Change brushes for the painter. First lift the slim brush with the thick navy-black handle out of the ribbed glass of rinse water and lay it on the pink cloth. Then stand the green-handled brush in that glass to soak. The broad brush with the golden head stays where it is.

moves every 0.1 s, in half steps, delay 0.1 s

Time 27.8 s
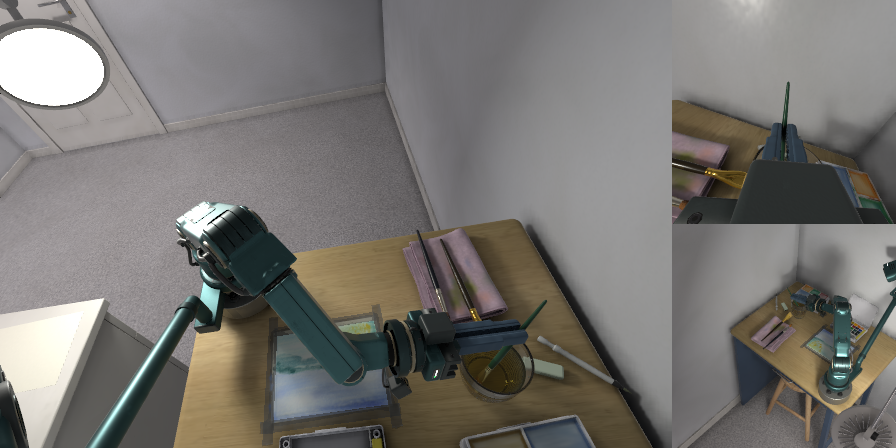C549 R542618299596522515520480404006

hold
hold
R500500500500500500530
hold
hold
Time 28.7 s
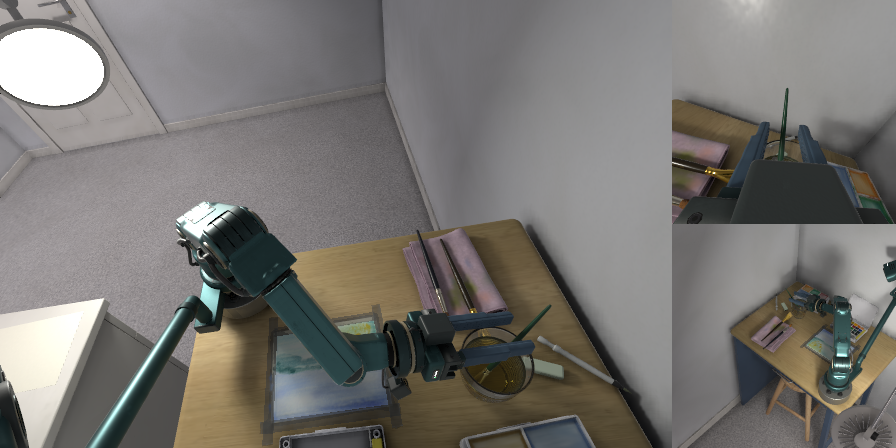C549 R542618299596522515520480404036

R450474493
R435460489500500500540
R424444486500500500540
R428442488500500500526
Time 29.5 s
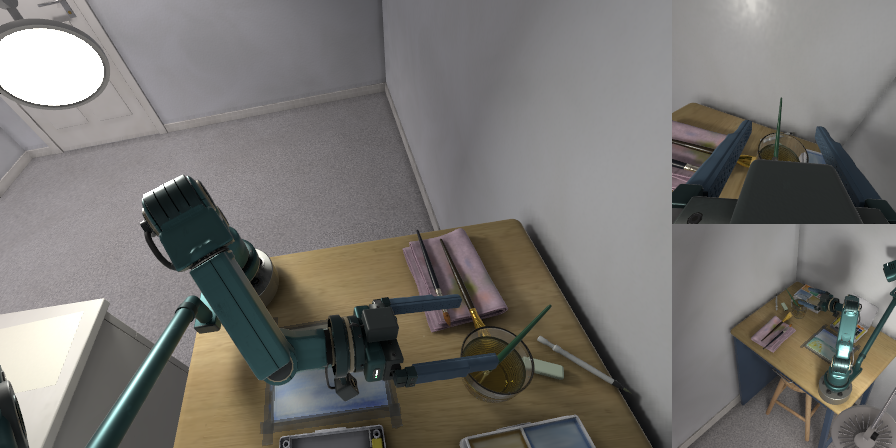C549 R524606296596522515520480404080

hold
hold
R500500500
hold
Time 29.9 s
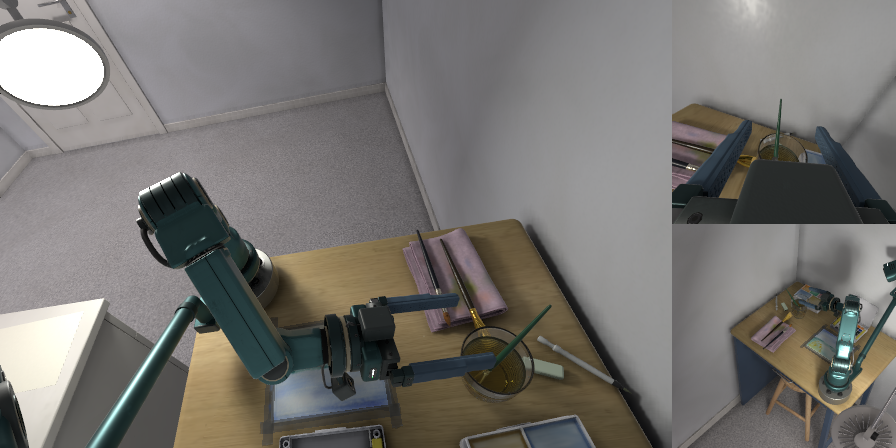C549 R524605296596522515520480404080

hold
hold
hold
hold
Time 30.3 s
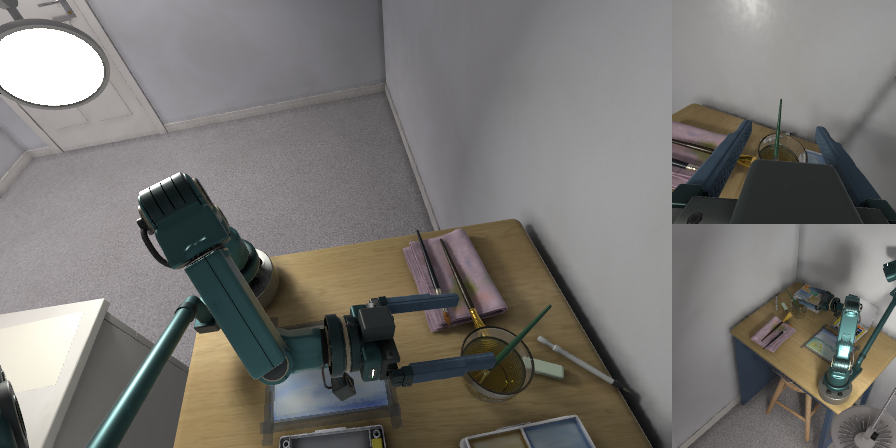C549 R524605296596522515520480404080

hold
hold
hold
hold
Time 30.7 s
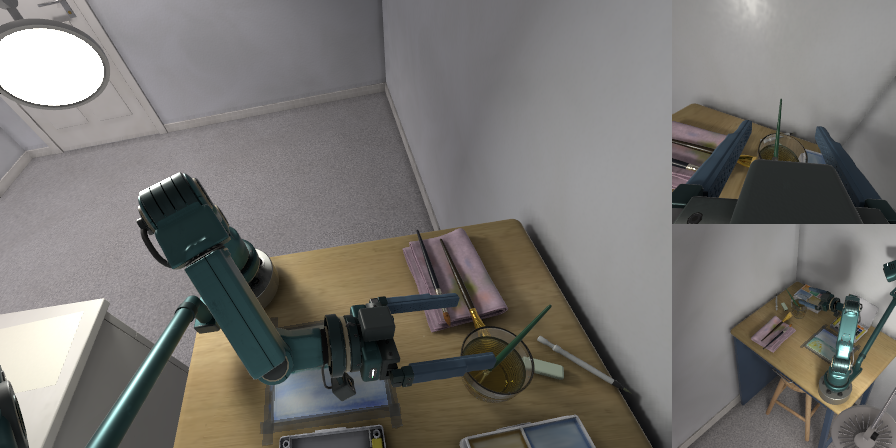C549 R524605296596522515520480404080

done
